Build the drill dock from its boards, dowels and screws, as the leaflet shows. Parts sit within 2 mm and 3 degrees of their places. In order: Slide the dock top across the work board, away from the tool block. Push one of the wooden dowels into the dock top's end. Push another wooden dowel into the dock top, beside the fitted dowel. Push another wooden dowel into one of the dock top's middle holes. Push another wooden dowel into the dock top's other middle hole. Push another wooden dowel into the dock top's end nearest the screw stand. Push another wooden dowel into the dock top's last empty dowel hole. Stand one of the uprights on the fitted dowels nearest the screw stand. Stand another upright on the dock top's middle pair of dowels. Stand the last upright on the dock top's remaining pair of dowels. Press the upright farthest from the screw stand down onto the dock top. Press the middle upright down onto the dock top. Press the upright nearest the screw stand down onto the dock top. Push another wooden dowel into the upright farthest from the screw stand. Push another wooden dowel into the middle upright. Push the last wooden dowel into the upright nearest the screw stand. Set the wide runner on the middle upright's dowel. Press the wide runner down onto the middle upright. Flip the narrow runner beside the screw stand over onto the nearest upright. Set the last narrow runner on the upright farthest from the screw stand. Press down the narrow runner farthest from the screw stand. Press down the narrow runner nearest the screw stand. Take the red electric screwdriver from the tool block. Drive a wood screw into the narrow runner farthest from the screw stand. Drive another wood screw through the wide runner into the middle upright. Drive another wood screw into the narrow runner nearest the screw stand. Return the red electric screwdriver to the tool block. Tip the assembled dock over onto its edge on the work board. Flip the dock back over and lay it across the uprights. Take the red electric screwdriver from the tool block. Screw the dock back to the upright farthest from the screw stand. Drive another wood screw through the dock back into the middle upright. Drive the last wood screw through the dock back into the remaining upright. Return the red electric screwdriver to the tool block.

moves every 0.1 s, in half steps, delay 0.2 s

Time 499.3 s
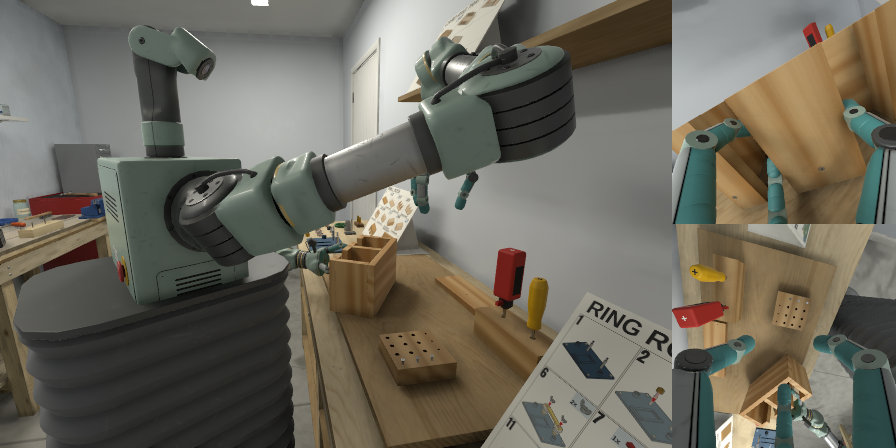C513 R547525404500600500401500513075t500455646i539523647m461523647e546490338 L513590496594499466466499406086t500573645i530472645m475471645e397555528

hold
L500500496t500475503i498516498m504516497
Lt500499500i499500500m501500500
Lt500501500i501499500m499499500
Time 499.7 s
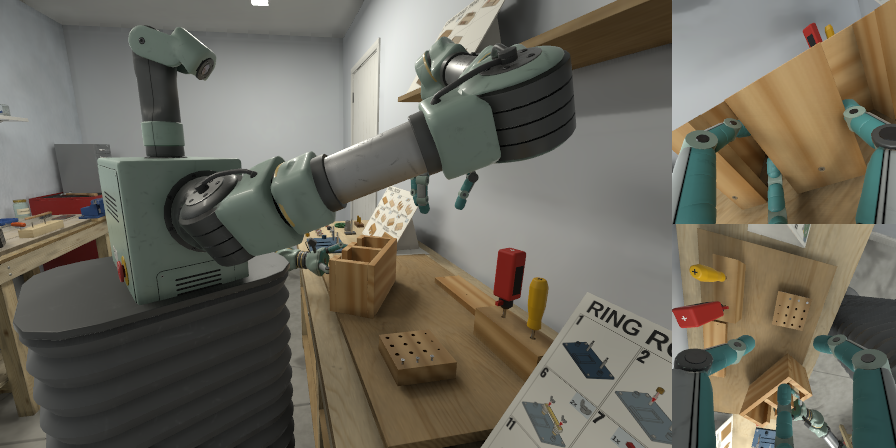C513 R547525404500600500401500513075t500455646i539523647m461523647e546490338 L513590496594499466466499406086t500573645i530472645m475471645e397556528

Lt500503500i503500500m497499500
Lt500503500i505500500m496500500
L500498498502500500500t500503500i513497501m487497501
Lt500506501i527490500m469490501
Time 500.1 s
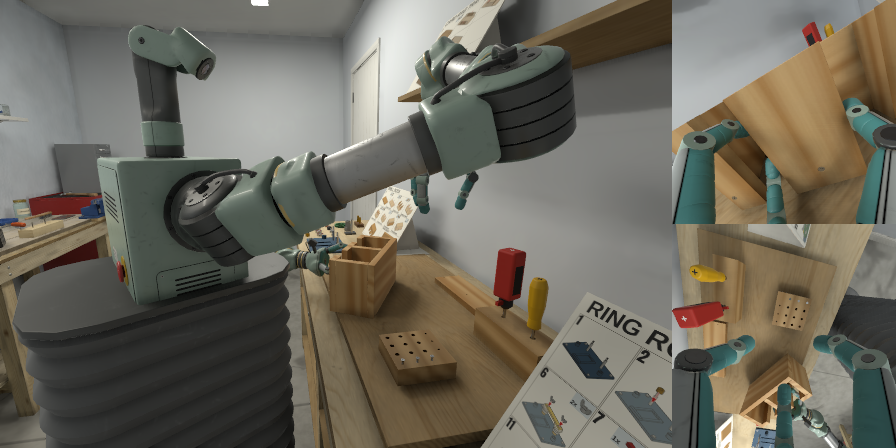C513 R547525404500600500401500513075t500455646i539523647m461523647e545490338 L513590496594499466466499406092t500577644i532469645m474468645e397556528

Lt500506502i536490499m458489499
Lt500503501i523494499m471495499
Lt500500501i510500500m488500500
Lt500497501i500502501m499502501
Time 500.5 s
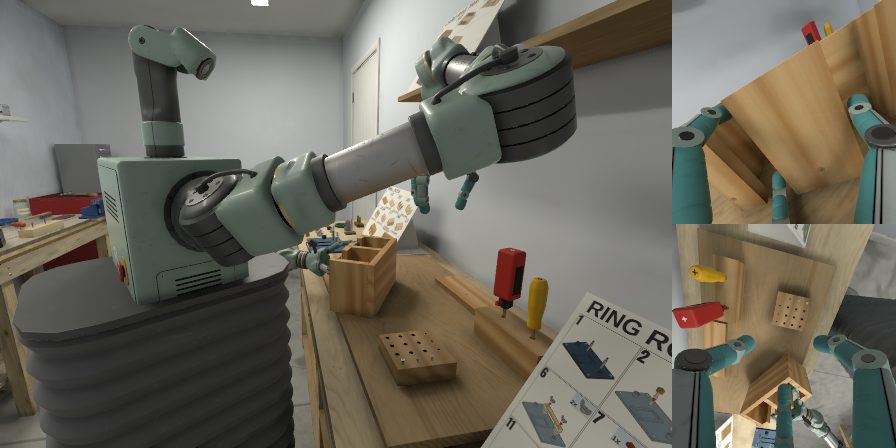C513 R547525404500600500401500513075t500455646i539523647m461523647e545490338 L513590496594499466466500406139t500584646i563460646m439459646e398556528

Lt500495501m501502501
L484496503t500494500
L461496511t500496500
L436498519
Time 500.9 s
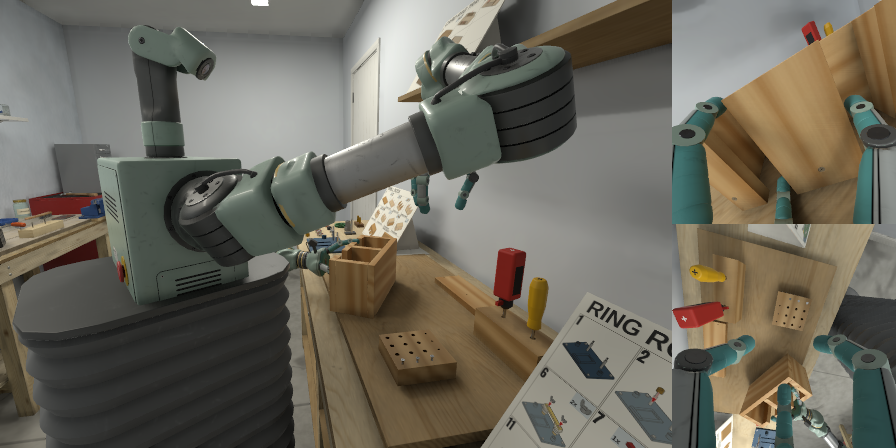C513 R547525404500600500401500513075t500455646i539523647m461523647e546490338 L513590496594500466466500406140t500580647i566461647m433461647e398556528

L424498525500500502500
L440492530501496510500
L476482532504492526500
L506476532507490539500
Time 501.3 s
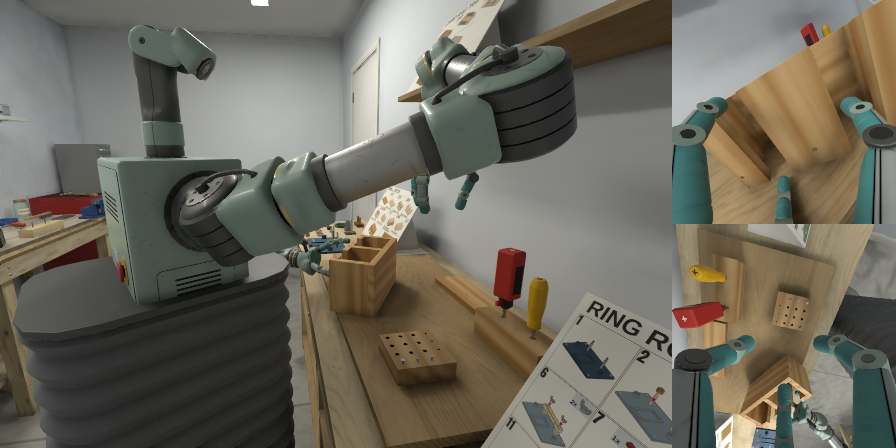C513 R547525404500600500401500513075t500455646i539523647m461523647e546490338 L504590499594500467467500406138t500577647i566462647m433461647e391553529

L518472527507490543500
L519474519507490541500
L513474515507492539500
L503470514509492541500
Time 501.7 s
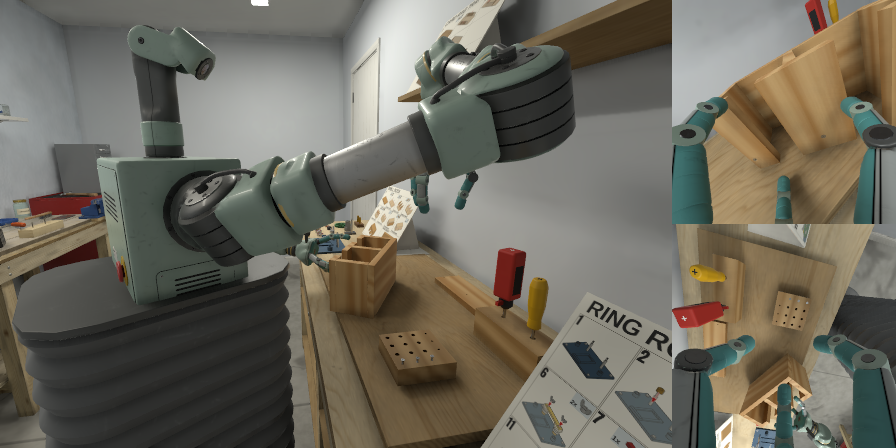C513 R547525404500600500401500513075t500455646i539523647m461523647e545490338 L504588505594519472472497404138t500577647i566462647m433461647e387546531

L491460519510488549500e498498500
L478454524514484553500
L472454524512482551500
L470462520511484541500
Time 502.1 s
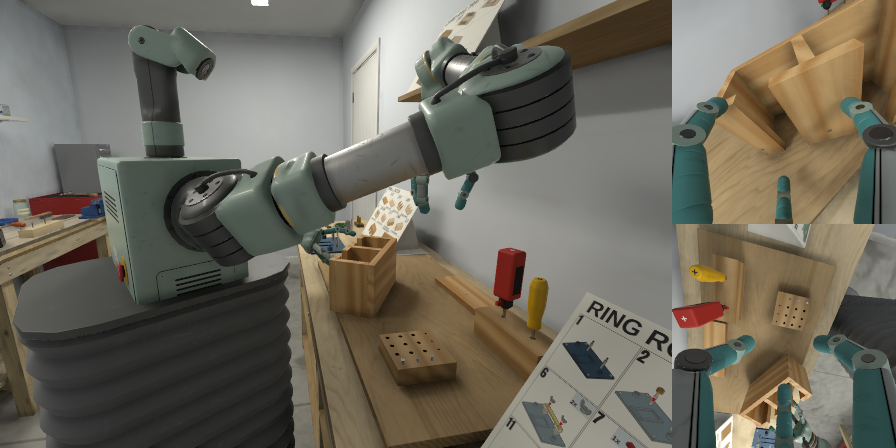C513 R547525404500600500401500513075t500455646i539523647m461523647e546490338 L505584508588542478478496403138t500577647i566462647m434461647e385546531

L479476511506490527500
hold
hold
hold
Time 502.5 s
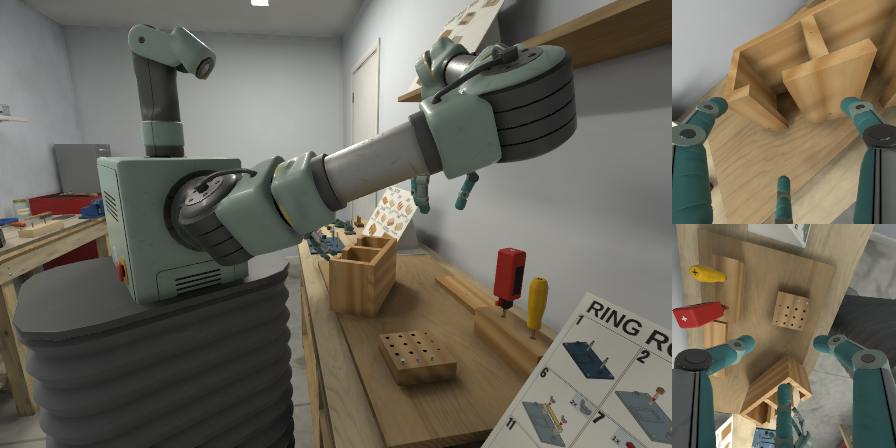C513 R547525404500600500401500513075t500455646i539523647m461523647e546490338 L501579512578561488486498401138t500577647i566462647m434461647e386539533

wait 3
L500498496
hold
hold
L500498498
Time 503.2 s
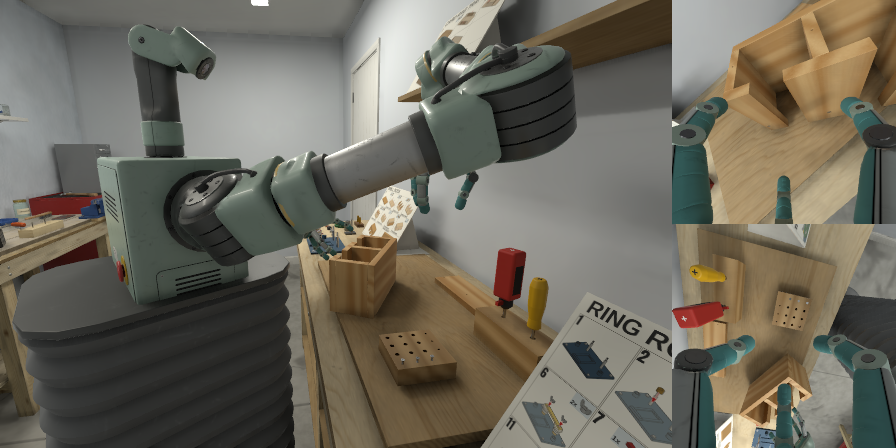C513 R547525404500600500401500513075t500455646i539523647m461523647e546490338 L501579511578562488486498401138t500577647i566462647m434461647e386538533

hold
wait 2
B501502502
B507511512
B514525525
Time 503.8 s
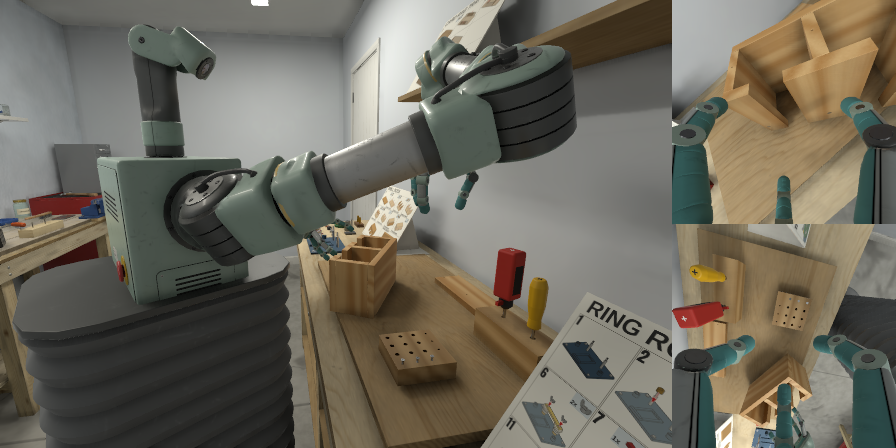C513 R547525404500600500401500513075t500455646i539523647m461523647e546490338 L501579511578562488486498401138t500577647i566462647m434461647e386538533

B521538538
B525546546
B526547547
B522541541
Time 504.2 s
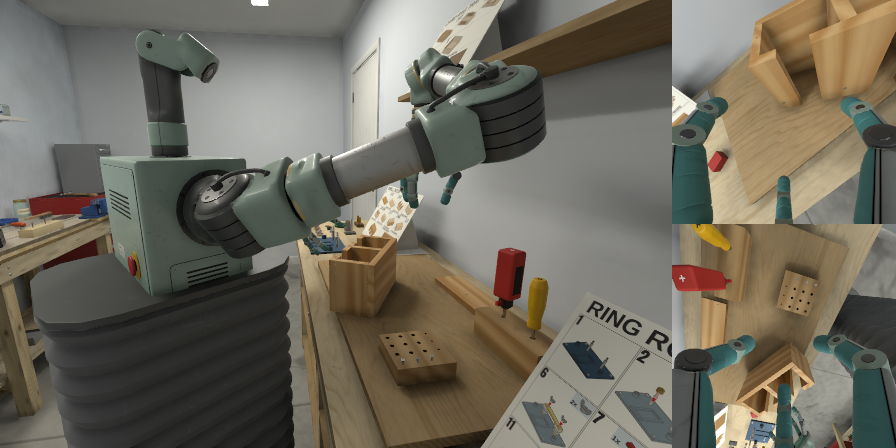C513 R545526425500600500400500505075t500455646i539523647m461523647e547489356 L490579529578562495494499400138t500577647i566462647m434461647e376538540

B516529529
B508514515
hold
hold
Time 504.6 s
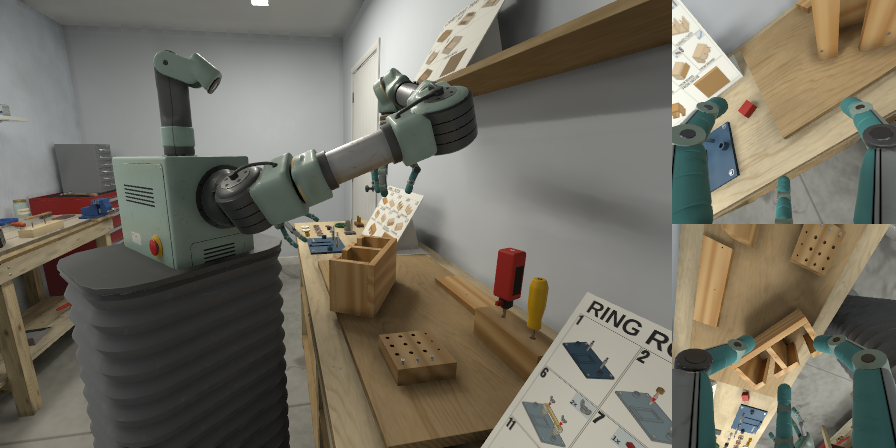C513 R535525459501600499400501494075t500455646i539523647m461523647e547490389 L470580555579562502504497400138t500577647i566462647m434461647e355538553

hold
hold
hold
hold
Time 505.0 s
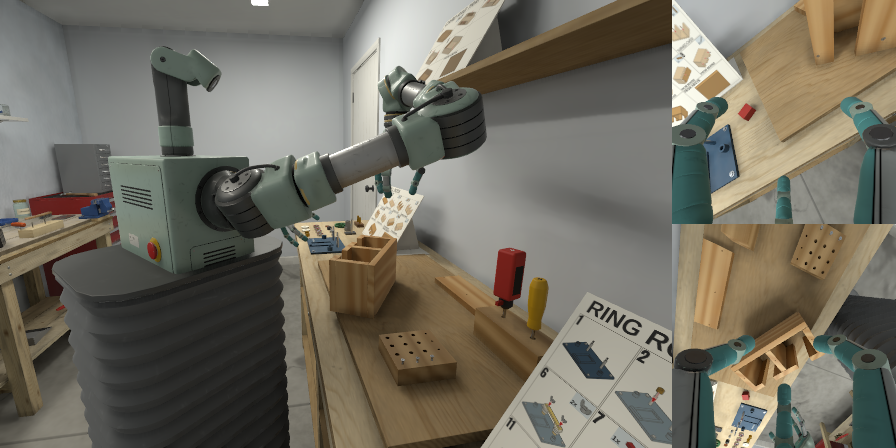C513 R537525454500600500400500494075t500455646i539523647m461523647e547490390 L472578551578562503504499400138t500577647i566462647m434461647e355538553

hold
hold
hold
hold
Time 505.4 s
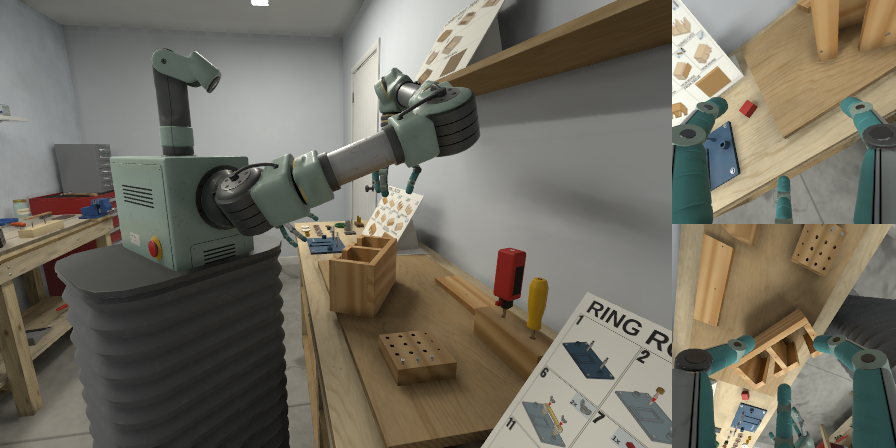C513 R536525457500600499400500494075t500455646i539523647m461523647e547490391 L471579554579562503505498400138t500577647i566462647m434461647e354538553

hold
hold
R510514505t500496500i503501500m497501500
R527532508500498500500t500488500i510506500m490506500
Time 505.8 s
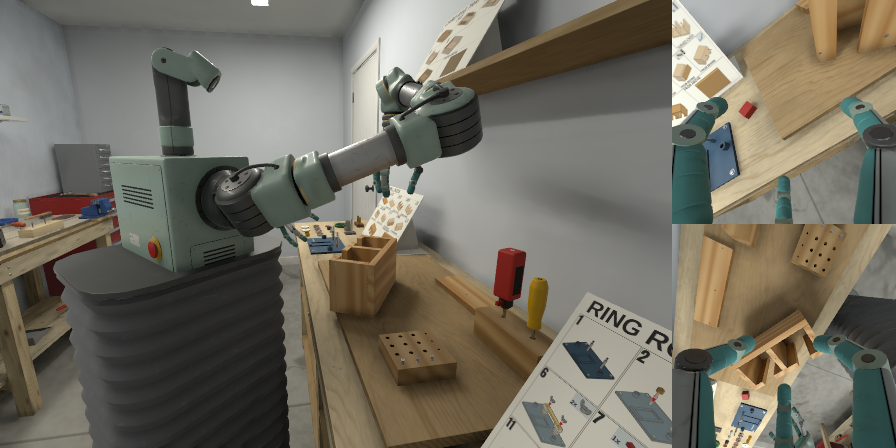C513 R536525456500600500400500494075t500455646i539523647m461523647e547490391 L471579553578562503505498400138t500577647i566462647m434461647e354538553

R553560514t500480500i517510500m483510500
R573582521500496500500t500476500i522512500m478512500
R584598524500494500500
R588604527
